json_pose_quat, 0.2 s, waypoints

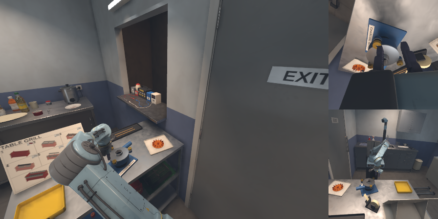R 646 36 1030, 0 0 -100, 66 75 1, 35. Base. Head -41 25. Camera 10 124 1611, 69 -60 -42, -66 -75 0
{"arm": {"position": [0.646, 0.036, 1.030], "rotation": [0.001, 0.351, 0.936, 0.003], "gripper": 0.035}, "base": [0.000, 0.000, 0.000], "head": [-0.716, 0.430]}

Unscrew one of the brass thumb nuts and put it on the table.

{"base": [0.000, -0.026, 0.000]}
